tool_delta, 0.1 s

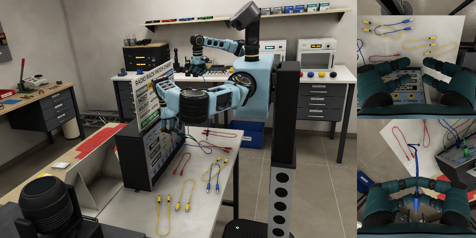R 92 405 1622, -1 100 0, -78 0 -62, 0, tips 19 -4 107, 19 6 107, -19 12 107, -19 -12 107. L -54 500 1048, 19 98 -7, -36 0 -93, 20, tips 19 18 109, 19 -18 109, -19 -18 109, -19 18 109. Base. Camera 1607, -3 38 92, 100 8 0

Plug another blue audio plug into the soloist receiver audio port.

R500499475501500498500t500511490i500483484m500482484r500518484 L500500500500500500501t500501500i500499500m500499500r500501500
